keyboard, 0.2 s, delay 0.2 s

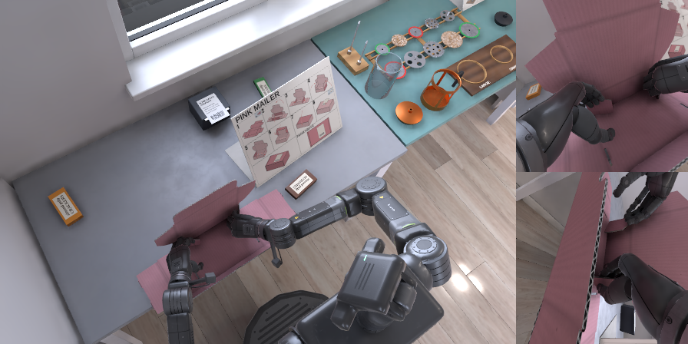R 6 1408 508, -12 79 60, -99 -3 -15, 0, tips 14 45 121, 22 57 125, 4 57 124, -12 57 121, -28 56 110. L -132 1358 387, 29 87 39, 44 24 -87, 61, tips 15 -9 124, 21 -85 125, 4 -84 125, -12 -85 122, -28 -87 109. Base. Camera 1428, 4 89 45, 100 -5 0

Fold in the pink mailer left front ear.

L> a4 r4 s39 k4 middle 0 1 0
